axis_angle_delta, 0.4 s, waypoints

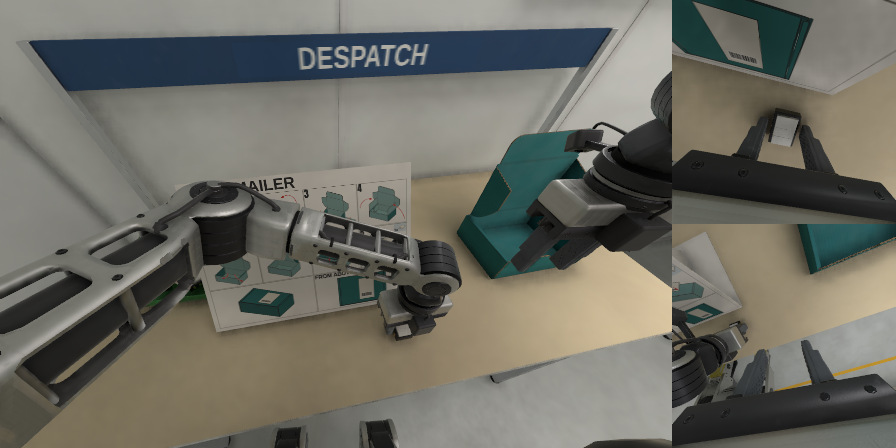R 284 -301 1051, 0 0 -100, -1 -100 0, 48. L 283 -148 838, 0 0 -100, 13 -99 0, 45. Base. Head -3 46. Camera 121 -5 1309, 70 -4 -72, -6 -100 0

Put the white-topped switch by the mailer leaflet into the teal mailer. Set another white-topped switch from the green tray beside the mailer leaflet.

right position: 0.0 0.0 0.0
left position: -0.1 0.5 2.6; rotation: 0.93 -0.25 -0.29 0.2
base: 0.0 0.0 0.0
head: 0.1 0.0
